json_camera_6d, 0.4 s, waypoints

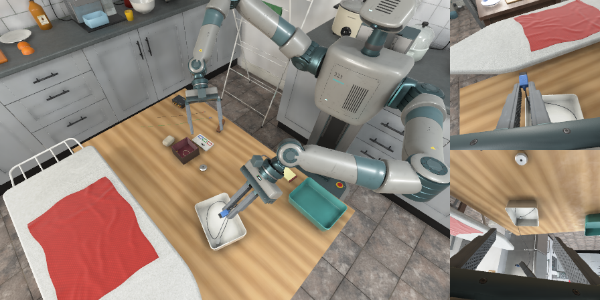R -75 -85 955, 14 99 0, 98 -14 10, 110. L 13 190 711, -64 71 30, -50 -68 54, 15. Camera 948, -1 -62 -78
{"right": {"position": [-0.075, -0.085, 0.955], "rotation": [-0.100, 0.010, 0.995, 0.985, -0.142, 0.101], "gripper": 0.110}, "left": {"position": [0.013, 0.190, 0.711], "rotation": [-0.586, -0.198, -0.786, -0.498, -0.677, 0.542], "gripper": 0.015}}

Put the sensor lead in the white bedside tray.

{"right": {"position": [-0.075, -0.085, 0.955], "rotation": [-0.101, 0.010, 0.995, 0.985, -0.141, 0.101], "gripper": 0.110}, "left": {"position": [0.028, 0.184, 0.820], "rotation": [-0.495, 0.056, -0.867, -0.765, -0.502, 0.404], "gripper": 0.000}}
